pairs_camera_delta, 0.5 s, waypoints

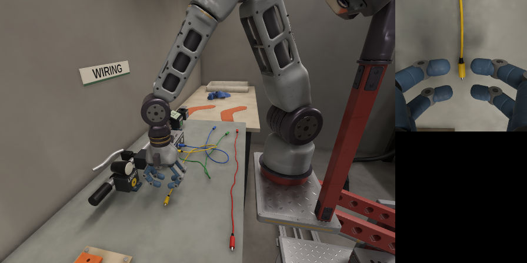R -100 168 616, 4 91 42, 98 3 -18, 22, tips 19 -19 130, 18 19 131, -18 19 131, -18 -19 130. Base. Camera 469, -3 -91 -42

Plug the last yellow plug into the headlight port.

position x=+3 y=+57 z=+30 rotation rx=+0.0 ry=-1.1 rz=-0.5 grip=+1 thumb thumb_x=+0 thumb_y=+0 thumb_z=+0 index index_x=+0 index_y=+0 index_z=+0 middle middle_x=+0 middle_y=+0 middle_z=+0 ring ring_x=+0 ring_y=+0 ring_z=+0 | base forward=+0 left=+0 turn_left=+0.0
